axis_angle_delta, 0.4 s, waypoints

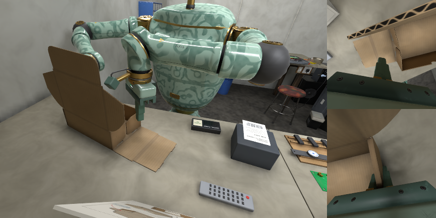R 540 -211 23, 42 3 -91, 8 -100 1, 9. L 504 73 119, 1 -1 -100, -42 -91 0, 0. Base. Camera 818 359 414, -72 -46 -53, -57 82 6

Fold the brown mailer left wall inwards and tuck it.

right position: 0.1 -0.1 -0.5; rotation: -0.10 -0.95 -0.30 1.4; gripper: 0.0
left position: -0.3 5.2 -1.8; rotation: -0.01 0.01 1.00 27.5
base: 0.0 0.0 0.0
